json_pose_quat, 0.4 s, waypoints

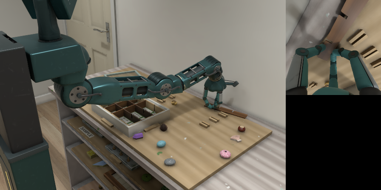R 741 -65 36, 1 0 -100, -97 -26 -1, 16, tips 0 -33 153, 5 3 147, -9 5 153. Base. Camera -258 -804 694, 55 71 -45, 79 -62 -1
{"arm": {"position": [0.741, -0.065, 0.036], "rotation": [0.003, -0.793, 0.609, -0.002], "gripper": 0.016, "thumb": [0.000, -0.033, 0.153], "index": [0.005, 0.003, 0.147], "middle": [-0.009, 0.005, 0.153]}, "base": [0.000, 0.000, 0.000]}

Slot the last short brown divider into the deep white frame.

{"arm": {"position": [0.741, -0.065, 0.039], "rotation": [0.000, -0.792, 0.610, 0.000], "gripper": 0.001, "thumb": [0.000, -0.022, 0.150], "index": [0.005, 0.002, 0.147], "middle": [0.004, -0.002, 0.145]}}
